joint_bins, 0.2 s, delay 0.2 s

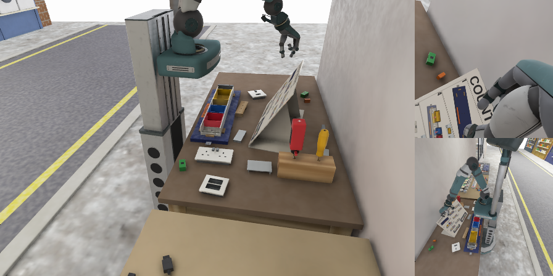R joints -33 16 131 -1 1, 431 263 312, -5 -2 -100, 84 54 -5, 14, tips 15 26 124, 16 67 125, 6 44 74. Torso joints 865. Base. Camera 465 -1053 688, -26 80 -54, 96 29 -3

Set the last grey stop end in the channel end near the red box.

144 133 119 137 131 39 128 128 128 128 128 128 128 128 128 128 128 128 128
